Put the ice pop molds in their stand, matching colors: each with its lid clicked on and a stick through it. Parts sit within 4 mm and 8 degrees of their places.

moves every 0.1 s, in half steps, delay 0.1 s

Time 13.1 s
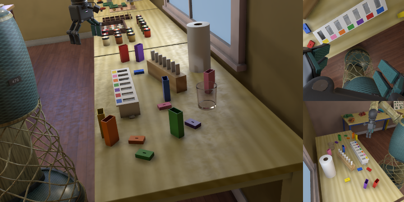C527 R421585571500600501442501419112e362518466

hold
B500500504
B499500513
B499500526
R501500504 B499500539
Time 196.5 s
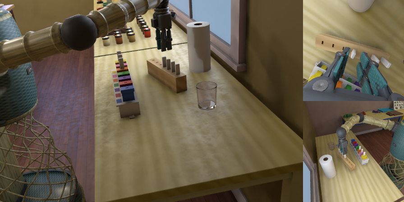C527 R503610599499600501542501409029e432561501

R502512501
R499504502
hold
R500500498
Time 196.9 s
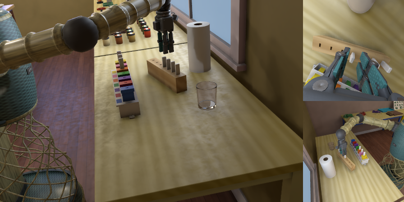C527 R504612599500600501542501409029e433563502

R500502498
R500512498
R498524500502498500500
R498536500
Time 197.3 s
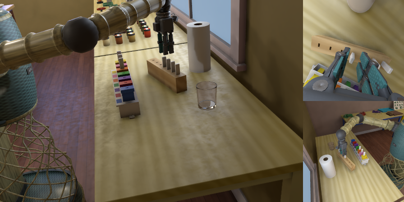C527 R504614599500600501542501409029e433564502

R500542500
R500534500
R500524502
hold
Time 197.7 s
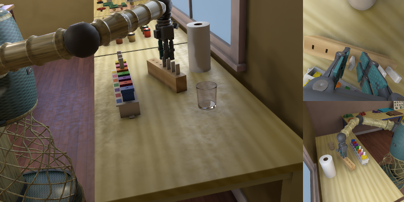C527 R504622599500600502543501410029e433567500

hold
R498500500500500500479
R498500500
hold
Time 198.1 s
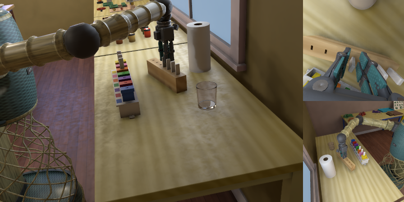C527 R504623599500600502543502410017e434568500

hold
hold
R500500500500500500497
hold
hold
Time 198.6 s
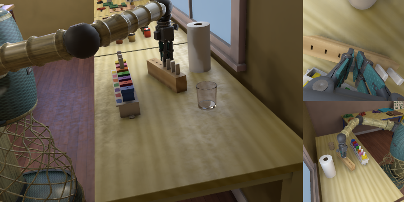C527 R504623599500600502543502410009e434568500

R500482500
R500460500
R499436502
R499418502
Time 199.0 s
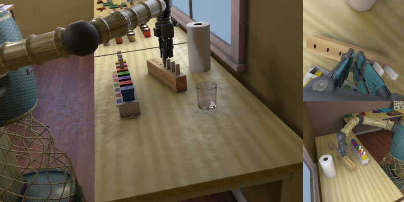C527 R504617599500600502543502410009e433566501

R498408499e494462508
R490408494500502500500e492466502
R468418479498508500500e482462477
R441430460498512500500
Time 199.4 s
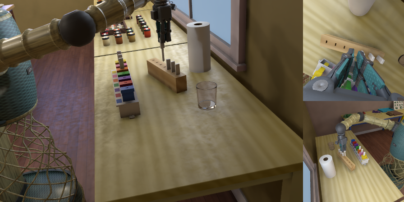C527 R502597598500600502541502409009e432558501

R422448449500514500500
R414466442500514500500
R412484441500516502500
R408492440500516502500
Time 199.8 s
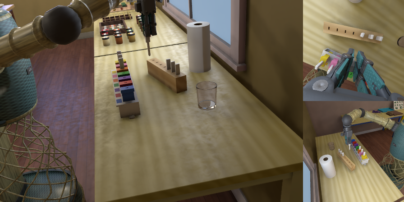C527 R485587586501600501532501405009e424551487

R407502438499516502500
R410512439499518502500
R420524447500516502500
R435534458500512502500
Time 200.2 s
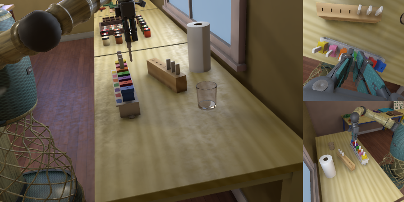C527 R465588573502600501519501402009e414550468

R461534474e482520465
R486526491499502502500e497518486
R498516500
hold
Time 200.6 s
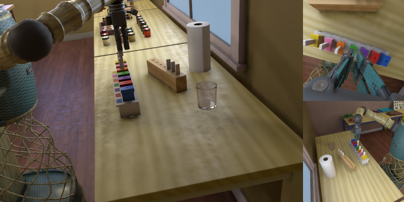C527 R458595568501600501515501401009e409553459

hold
hold
R498508500
R496516501
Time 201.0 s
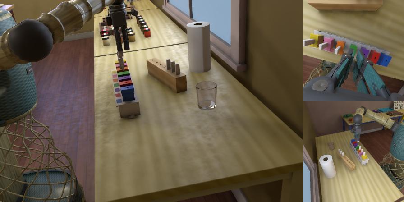C527 R458595568501600501515501401009e409554459

R499516502
R500512502
R498512500
R498510500
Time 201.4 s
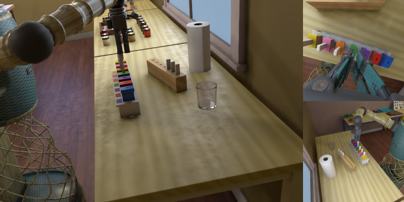C527 R458598568501600501515501401009e409555459

R500506500
hold
hold
hold
R498522500
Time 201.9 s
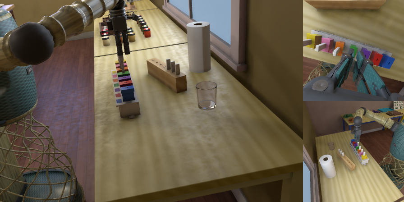C527 R458600568501600501515501401009e409555459

R498546500
R500558500
R500558502
R500544502
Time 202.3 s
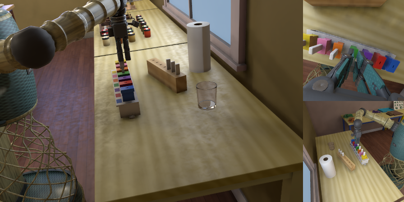C527 R458610568501600501515500401009e410560458

R500524500
R498508500
hold
hold
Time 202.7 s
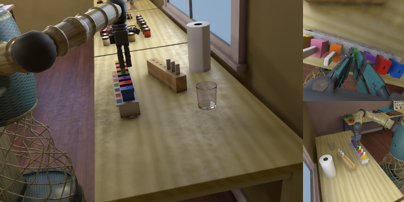C527 R458614568501600501515501401009e410561458

R500506500500500500519
hold
hold
hold
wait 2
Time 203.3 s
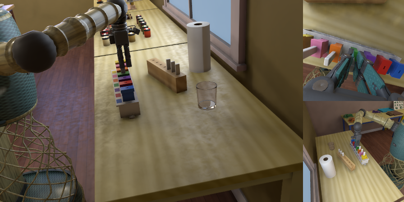C527 R458615568501600501515501401026e410562458

hold
hold
R500498502
hold
hold
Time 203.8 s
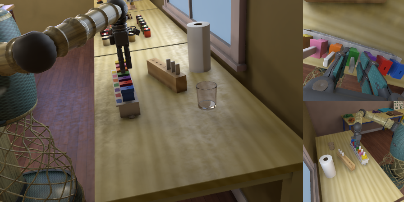C527 R458615568501600501515501401029e410561458

hold
R498486500e500502500
R502470501
R518454508500498500500
R537446518500494500500
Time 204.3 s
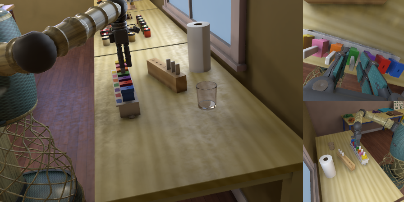C527 R458611568501600501515501401029e410561458

R563458530500490500500
R582478536500486502500
R591492538500484500500
R591500538500484500500e542508564
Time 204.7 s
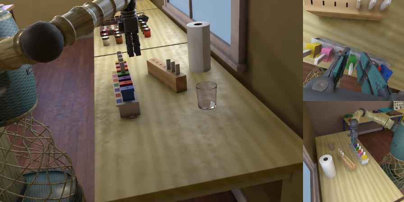C527 R474602575500600501524501403029e418557471

R589504539500486498500e543514568
R591510538500486498500
R589518539501484498500
R585524537501486498500
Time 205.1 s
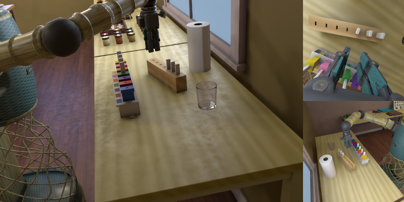C527 R491603582499600501533501406029e425559483

R571532531500488498500
R555538522500490498500
R529532512
R509520504
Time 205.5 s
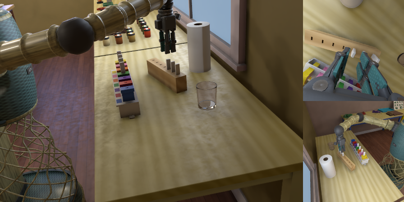C527 R507609589499600501542502409029e431563496

R500510500
R499504502
R500502500
hold
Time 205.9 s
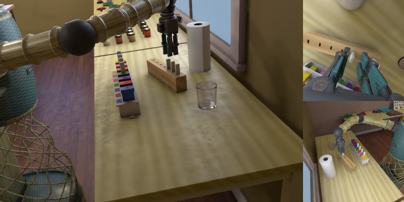C527 R508612589500600502542502409029e432564497

hold
hold
R500510502
R499524502
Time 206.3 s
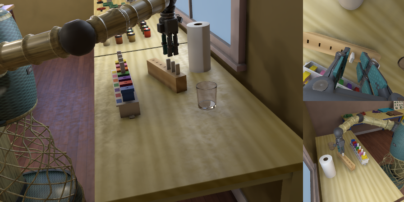C527 R508613589500600502542501409029e432565496

R498536500
R500540500
R499534502
R499524502
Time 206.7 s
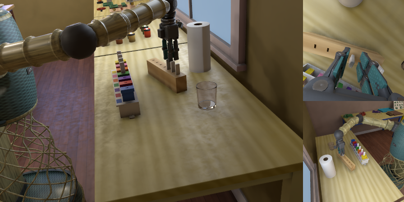C527 R508619589500600501542501409029e432567496

R498512500
hold
hold
R500498502500500500479
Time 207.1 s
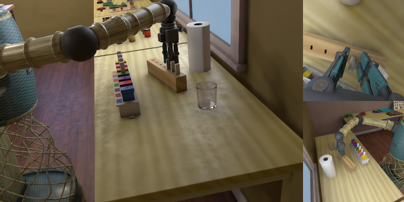C527 R508623589500600502542501409029e432569495

hold
hold
R500500500
hold
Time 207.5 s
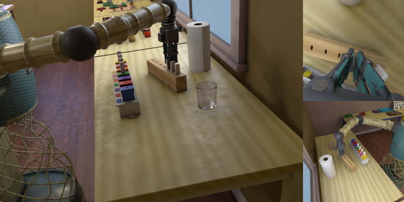C527 R508623589500600502542502409010e432569496

R500500500500500500497
hold
hold
R500486500
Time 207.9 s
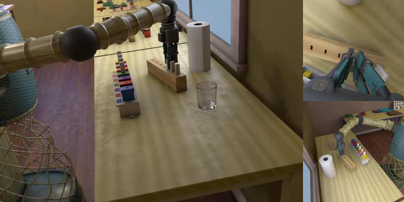C527 R508623589500600502542502409009e432569496

R500468500
R499444502
R499428502
R500418500
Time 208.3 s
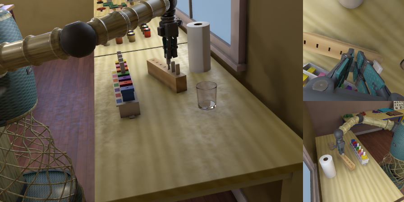C527 R508612589500600502542502409009e431563497

R495420497e493468504
R473428482500504500500e484472477
R448442463498510500500
R432454448500512500500
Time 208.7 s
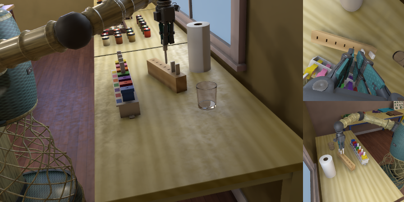C527 R504598587500600502540501408009e430558495

R424468446500512500500
R421478445500514500500
R421482443499514502500
R418486439499514502500
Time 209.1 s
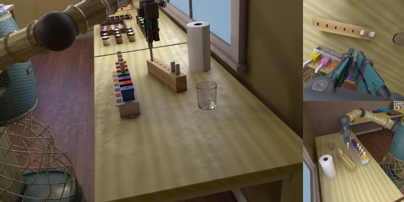C527 R488591575501600501531501405009e421553479

R418490439500514502500
R418498439500514502500e449508424
R421504443499514502500e450512428
R431516451499512502500
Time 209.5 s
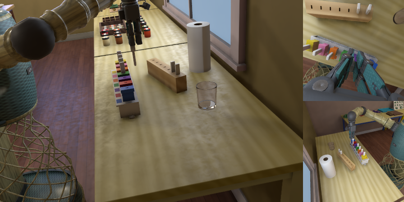C527 R470589561501600501521501402009e410553461

R444524464500510500500
R469526481
R488520493
hold
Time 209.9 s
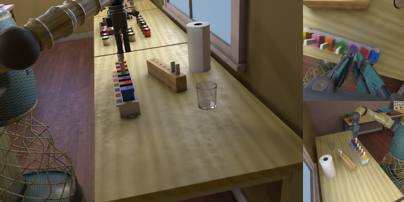C527 R460594555502600501515501401009e402555451

R500502502499500502500
hold
hold
R498510500
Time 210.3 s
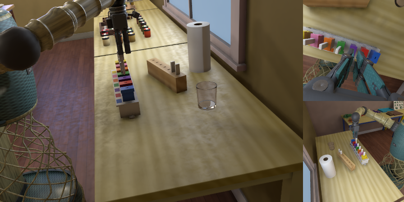C527 R460595555501600501515500401009e402556451

R496520501
R498518500
R500512502
R500510502
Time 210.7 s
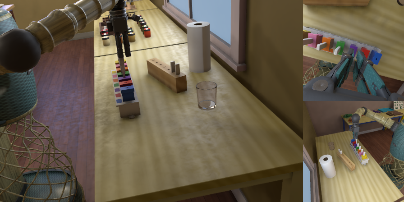C527 R460598555501600501515500401009e402557450

R500512502
R500514500500500502500
R500514500
hold
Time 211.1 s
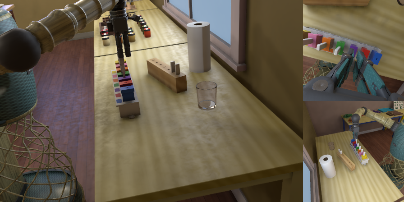C527 R460598555500600500515500401009e402557450

hold
R498504500
R498496500
R500494500
hold
R499498502
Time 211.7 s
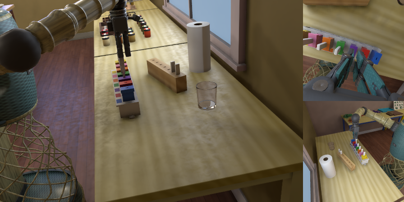C527 R460597554500600501515501401009e402557450

hold
hold
R500504502
R502508501500502502500
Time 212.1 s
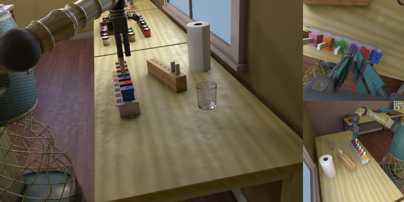C527 R460597555500600501515501401009e402557450

R502512501
R500512502
hold
hold
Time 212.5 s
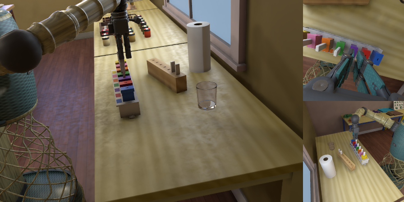C527 R460600555499600501514501401009e403558451

hold
R500522500
R500546500
R500560500e505532495
R500558500
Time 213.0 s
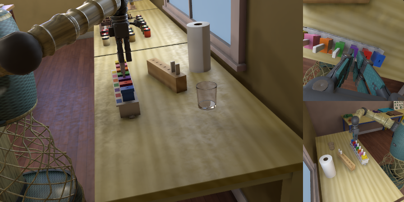C527 R460605555499600501514501401009e403560450

R500544502
R499522502
R499508502
hold
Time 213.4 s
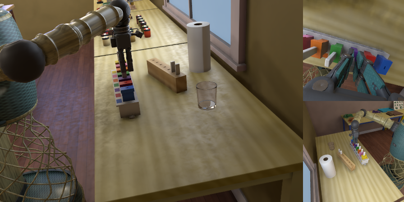C527 R460614555499600501514501401009e403564449

hold
R500506500500500500519
hold
hold
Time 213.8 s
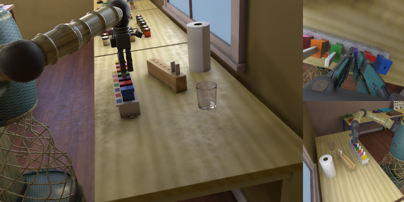C527 R460614555499600501514501401016e403564449

hold
R499498502
hold
hold
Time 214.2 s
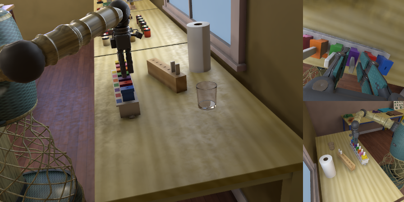C527 R460615555499600501514501401029e403564449

hold
R500482502
R505464503500498500500
R519440510500496500500
R538426520498494500500
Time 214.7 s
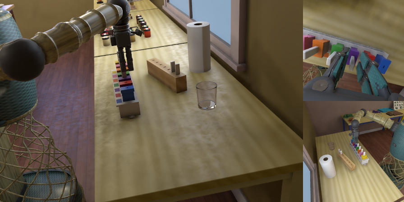C527 R461611555499600501515501401029e403563450

R563438532500490500500e537476551
R582460542500486500500e548490563
R593484544500486500500
R595500545500486498500
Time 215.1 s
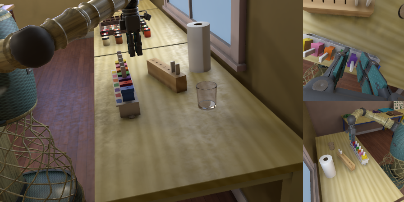C527 R476597563499600501524501403029e414557464

R595512547500484498500
R595522547501484498500
R593532546501486498500
R588540543500486498500
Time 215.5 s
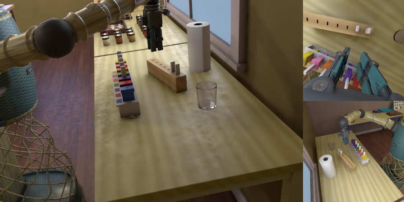C527 R494599571498600501533502406029e422558477

R574548536499488496500
R560550529501490496500
R534540515
R512526505
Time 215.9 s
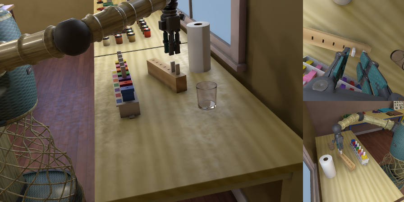C527 R511609579499600501542502409029e430563492

R500514500
R499504502
hold
R500500500
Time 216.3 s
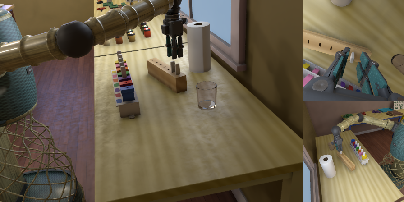C527 R513612580500600502542502409029e430564493

hold
R500500498
R500500498
R500502498
